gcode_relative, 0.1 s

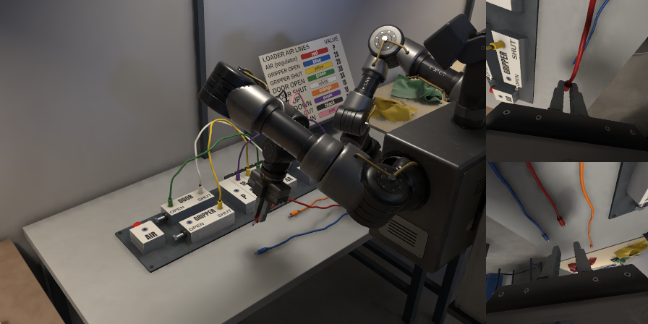R 426 -248 102, -2 -61 -79, 99 -12 7, 26. L 436 243 134, 10 22 -97, -99 -6 -12, 12. Base. Camera -410 987 1002, 66 -53 -53, -63 -78 0

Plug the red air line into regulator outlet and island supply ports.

T1 G91 G1 X-0.8 Y-1.9 Z-4.9 A-1.9 B0.9 C1.2 S26.0
T2 G91 G1 X0.0 Y0.0 Z0.0 A0.0 B0.0 C0.0 S0.0
